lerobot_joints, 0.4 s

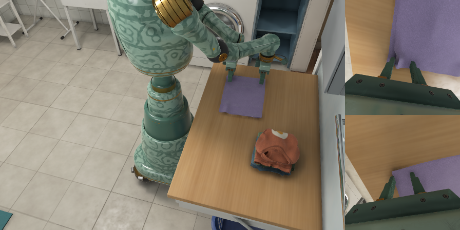R joints 33 -11 -11 52 145 101 12, 484 -95 826, -1 0 -100, -46 -89 0, 40. L joints 38 2 -77 74 66 -98 70, 342 -35 825, -1 -3 -100, -47 -88 3, 41. Torso joints 464. Base. Camera -114 -1116 1790, 9 68 -73, 98 -20 -6
{"right_j1.pos": 32.5, "right_j2.pos": -11.4, "right_j3.pos": -11.0, "right_j4.pos": 51.8, "right_j5.pos": 144.7, "right_j6.pos": 101.1, "right_j7.pos": 11.9, "right_grip.pos": 37, "left_j1.pos": 38.2, "left_j2.pos": 2.3, "left_j3.pos": -76.7, "left_j4.pos": 73.6, "left_j5.pos": 66.3, "left_j6.pos": -97.6, "left_j7.pos": 70.0, "left_grip.pos": 37, "t1.pos": 464.1, "forward.pos": 0.0, "left.pos": 0.0, "turn_left.pos": 0.0}

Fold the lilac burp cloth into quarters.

{"right_j1.pos": 30.8, "right_j2.pos": -10.3, "right_j3.pos": -11.4, "right_j4.pos": 55.4, "right_j5.pos": 144.2, "right_j6.pos": 103.5, "right_j7.pos": 10.5, "right_grip.pos": 46, "left_j1.pos": 38.3, "left_j2.pos": 2.7, "left_j3.pos": -76.5, "left_j4.pos": 74.3, "left_j5.pos": 66.7, "left_j6.pos": -98.2, "left_j7.pos": 70.2, "left_grip.pos": 45, "t1.pos": 464.1, "forward.pos": 0.0, "left.pos": 0.0, "turn_left.pos": 0.0}
